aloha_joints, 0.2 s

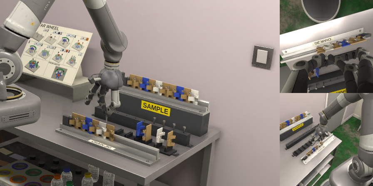R joints 23 24 22 122 -18 41 -92, 506 -4 158, 1 8 -100, 8 99 8, 6, tips 0 -15 175, 30 101 174, 0 14 178, -30 98 175. Torso joints 864. Base. Camera -623 -1369 775, 66 69 -29, 74 -67 8
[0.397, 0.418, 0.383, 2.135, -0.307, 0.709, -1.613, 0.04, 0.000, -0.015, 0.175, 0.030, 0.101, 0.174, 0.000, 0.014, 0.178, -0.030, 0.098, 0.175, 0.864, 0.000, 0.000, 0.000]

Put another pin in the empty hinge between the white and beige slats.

[0.400, 0.418, 0.382, 2.144, -0.307, 0.707, -1.615, 0.00, 0.000, -0.006, 0.172, 0.030, 0.101, 0.174, 0.000, 0.000, 0.172, -0.030, 0.098, 0.175, 0.864, 0.000, 0.000, 0.000]
